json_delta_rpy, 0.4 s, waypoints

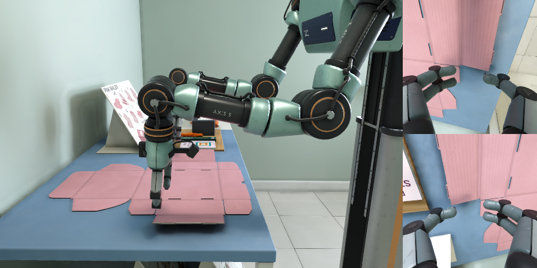R 536 -224 71, 4 17 -98, -2 98 17, 43, tips 0 -31 130, 12 29 130, -12 29 130. L 532 245 71, 4 -17 -98, 0 99 -17, 43, tips 0 30 129, 12 -30 130, -12 -30 130. Base. Camera 434 872 373, 1 -97 -24, -100 -1 0

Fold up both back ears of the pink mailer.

{"right": {"position": {"x": 49.3, "y": 50.5, "z": -39.8}, "rotation": {"roll": -2.0, "pitch": 2.2, "yaw": 0.0}, "thumb": {"thumb_x": 0.0, "thumb_y": 0.6, "thumb_z": -0.2}, "index": {"index_x": 0.0, "index_y": 0.0, "index_z": 0.4}, "middle": {"middle_x": 0.0, "middle_y": 0.0, "middle_z": 0.4}}, "left": {"position": {"x": 49.6, "y": -49.7, "z": -40.2}, "rotation": {"roll": 1.7, "pitch": 2.4, "yaw": 0.0}, "thumb": {"thumb_x": 0.0, "thumb_y": 0.3, "thumb_z": 0.1}, "index": {"index_x": 0.0, "index_y": -0.4, "index_z": 0.0}, "middle": {"middle_x": 0.0, "middle_y": -0.4, "middle_z": 0.0}}, "base": {"forward": 0.3, "left": 0.5, "turn_left": 0.0}}
